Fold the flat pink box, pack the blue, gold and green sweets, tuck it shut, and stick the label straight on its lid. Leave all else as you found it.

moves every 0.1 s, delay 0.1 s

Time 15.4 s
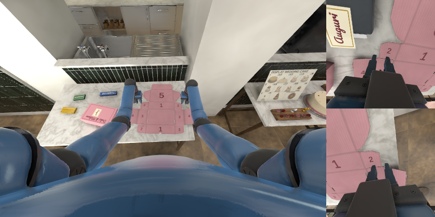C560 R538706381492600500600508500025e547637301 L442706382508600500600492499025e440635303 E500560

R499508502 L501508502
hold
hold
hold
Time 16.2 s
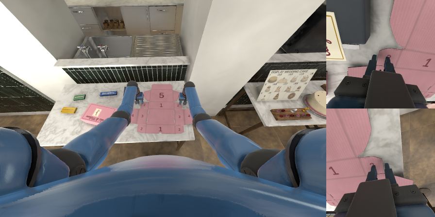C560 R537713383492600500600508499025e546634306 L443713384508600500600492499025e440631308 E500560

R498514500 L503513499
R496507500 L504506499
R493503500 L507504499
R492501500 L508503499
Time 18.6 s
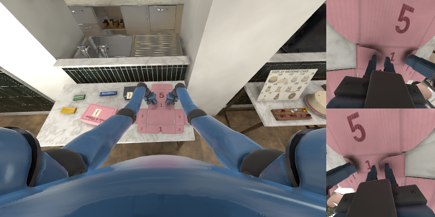C560 R504714383463593500593537499025e538629310 L477714383537593500593463499025e448628310 E500560

R498507500
R500501500499500498500 L500502500499500502500
R503491500499500494500 L497492500499500506500
R509480500499500490500 L491481500500500510500
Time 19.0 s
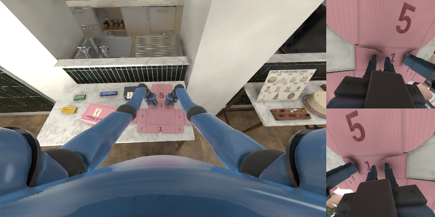C560 R503715384464593501593536499025e538627312 L477715385536593500593464499025e448626313 E500560

R516474498500500486500 L484474499500500514500
R522475497500500483500 L478475498500500516500
R527480498500500484500 L473480499501500516500
R530484500499500487500 L471484500500500514500
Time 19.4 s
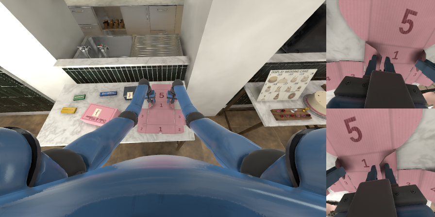C560 R510706383484599501599516499025e536632306 L470706384517599500599483499025e450632306 E500560

R529484500499500490500 L472484501500500510500
R522485500500500493500 L478485502500500506500
R511492499 L489492500500500503500
L497497499
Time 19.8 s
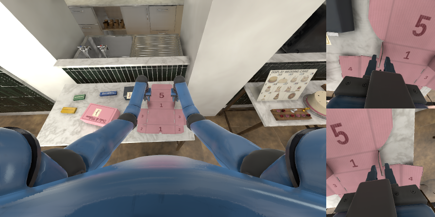C560 R522699383499600500600501499025e538634304 L459699384501600500600499499025e449634304 E500560

hold
hold
R505502479 L494502479
R510503457500500501500 L489503457499500499500
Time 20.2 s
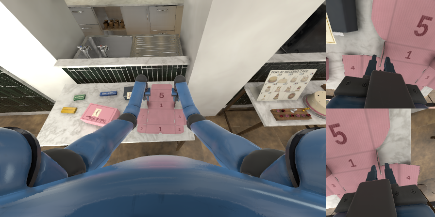C560 R523698383500600500600500499025e538634304 L458698384500600500600500499025e448634304 E500560

R511503447500500502500 L487503447500500498500
R511501446500500502500 L487502447500500498500
R511503448500500502500 L486503448500500498500
R511505450 L486504450500500498500
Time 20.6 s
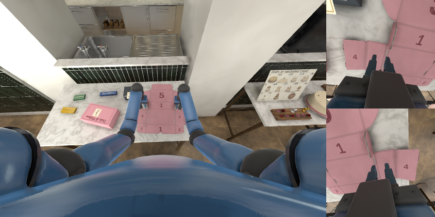C560 R527699362498600501600502499025e543647284 L453699364502600500600498499025e445647284 E500560

R512505450499500502500 L487505451499500498500
R512504450 L487505451
R511504450499500502500 L487504450499500499500
R510508452500500502500 L487508451500500498500
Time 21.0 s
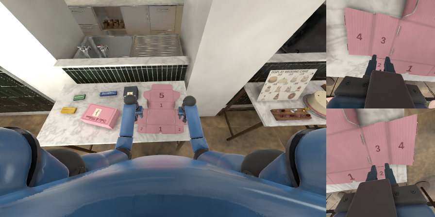C560 R533701339495600500600505499025e547654261 L447701341505600500600495499025e442654261 E500560

R508523463 L491523464500500498500
R505534478500500501500 L495534479
R502525491499500501500 L497525491499500499500
R501509499
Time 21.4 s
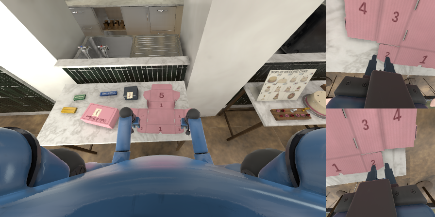C560 R536710324492600501600508499025e550655245 L443710326508600500600492499025e442655246 E500560

L500501501
R500500500
hold
hold
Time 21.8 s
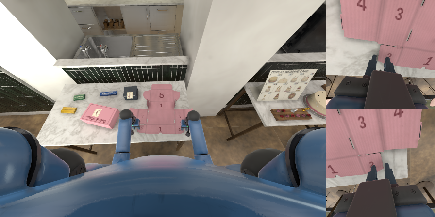C560 R536712323492600500600508499025e550655243 L443713324508600500600492499025e442655244 E500560

R500499500
L500499500
hold
L500500499
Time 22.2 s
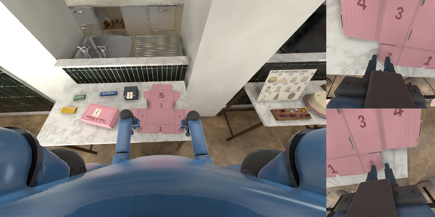C560 R536712323492600500600508499025e550655244 L443712324508600500600492499025e442655245 E500560

hold
hold
R499511499 L501511500
R498521499 L503521500
